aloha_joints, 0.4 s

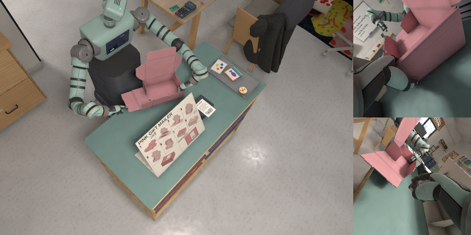R joints 41 48 17 101 134 -125 5, 509 -307 931, 8 19 -98, 36 91 21, 0, tips 27 66 80, 24 92 102, 5 34 54. L joints 77 31 -29 48 135 -118 -39, 613 117 835, -9 -13 -99, 26 95 -15, 4, tips 10 -36 103, 16 -52 104, 4 -53 103. Torso joints 153. Base. Camera 1184 -609 2239, -29 36 -89, 71 70 5
[1.340, 0.533, -0.508, 0.834, 2.350, -2.057, -0.686, 0.05, 0.010, -0.036, 0.103, 0.016, -0.052, 0.104, 0.004, -0.053, 0.103, 0.719, 0.843, 0.290, 1.757, 2.343, -2.187, 0.095, 0.00, 0.027, 0.066, 0.080, 0.024, 0.092, 0.102, 0.005, 0.034, 0.054, 0.153, 0.000, 0.000, 0.000]

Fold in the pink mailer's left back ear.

[1.315, 0.550, -0.502, 0.888, 2.323, -2.011, -0.659, 0.00, 0.011, -0.058, 0.091, 0.017, -0.037, 0.097, 0.004, -0.047, 0.100, 0.719, 0.844, 0.290, 1.758, 2.343, -2.187, 0.095, 0.00, 0.027, 0.066, 0.080, 0.024, 0.093, 0.102, 0.004, 0.034, 0.055, 0.153, 0.000, 0.000, 0.000]
